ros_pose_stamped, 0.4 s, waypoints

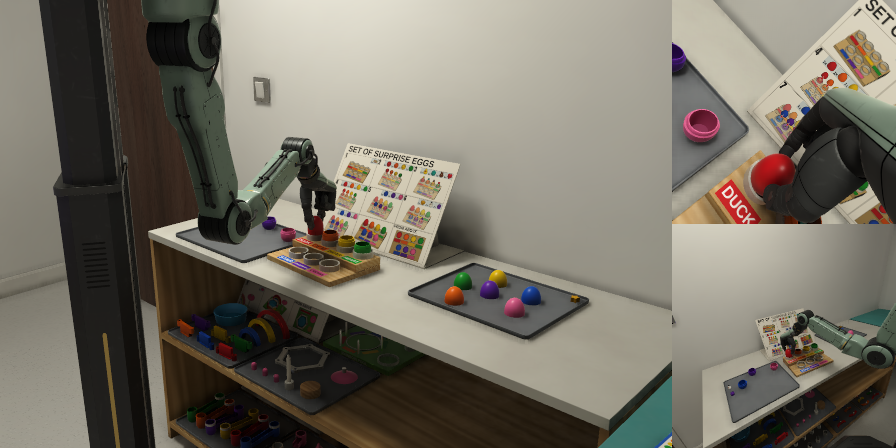R 419 432 852, 1 1 -100, 65 76 1, 21, tips 19 28 148, 20 82 149, 8 54 76, -13 52 67. Camera 45 -1455 1468, 21 93 -31, 97 -23 -1
pose: {position: {x: 0.4188, y: 0.4323, z: 0.8521}, orientation: {x: 0.349, y: 0.937, z: 0.006, w: 0.003}}
gripper: {position: 0.0207}
thumb: {thumb_x: 0.0189, thumb_y: 0.0280, thumb_z: 0.1480}
index: {index_x: 0.0200, index_y: 0.0818, index_z: 0.1495}
middle: {middle_x: 0.0085, middle_y: 0.0538, middle_z: 0.0764}
ring: {ring_x: -0.0134, ring_y: 0.0520, ring_z: 0.0674}

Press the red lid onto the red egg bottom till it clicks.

pose: {position: {x: 0.4179, y: 0.4315, z: 0.8585}, orientation: {x: 0.348, y: 0.937, z: 0.000, w: 0.001}}
gripper: {position: 0.0052}
thumb: {thumb_x: 0.0207, thumb_y: 0.0452, thumb_z: 0.1447}
index: {index_x: 0.0223, index_y: 0.0654, index_z: 0.1456}
middle: {middle_x: 0.0085, middle_y: 0.0538, middle_z: 0.0763}
ring: {ring_x: -0.0134, ring_y: 0.0521, ring_z: 0.0674}
